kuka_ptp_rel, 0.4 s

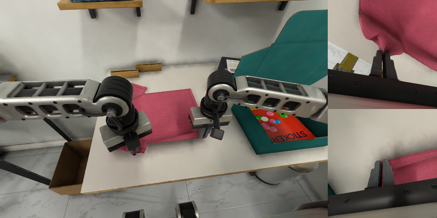R joints 57 50 -75 122 -110 92 -111, 340 -178 818, -5 0 -100, 1 100 0, 5. L joints 76 27 -91 122 -102 90 116, 304 53 852, -4 0 -100, 36 -93 -2, 4. Torso joints 378. Base. Head -8 50. Camera 116 -11 1246, 64 -9 -77, -14 -99 0

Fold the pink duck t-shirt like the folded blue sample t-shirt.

R: PTP_REL {A1 2.70, A2 -2.17, A3 1.24, A4 -4.55, A5 4.57, A6 2.93, A7 -2.92}
R: GRIP(6.5)
L: PTP_REL {A1 3.25, A2 -0.48, A3 2.90, A4 -6.14, A5 5.87, A6 1.65, A7 -14.59}
L: GRIP(6.4)
